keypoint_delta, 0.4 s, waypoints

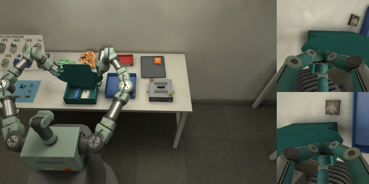R -300 1217 1089, -44 90 7, 68 38 -63, 0, tips 0 -8 146, 7 2 146, -8 5 146. L -600 1216 1097, 43 90 6, 71 -38 59, 0, tips 0 7 146, 6 -2 146, -8 -5 147. Base. Camera 1413, -1 80 60, 100 1 0

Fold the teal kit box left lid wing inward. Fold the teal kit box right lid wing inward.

R493501481505501505494496495t500511494i485494491m517490489 L506501480497501509504498491t500489493i485507490m516511489 B500500500
